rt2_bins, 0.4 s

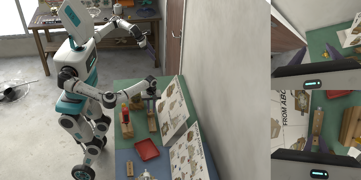R 564 -108 97, 0 -1 -100, -97 -25 0, 24. L 524 318 279, 53 9 -84, 16 -99 0, 90. Base. Camera 777 -1526 1456, -17 76 -63, 98 18 -4

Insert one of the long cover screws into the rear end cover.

0 129 122 119 129 128 128 207 128 128 129 127 128 128 75 128 128 128
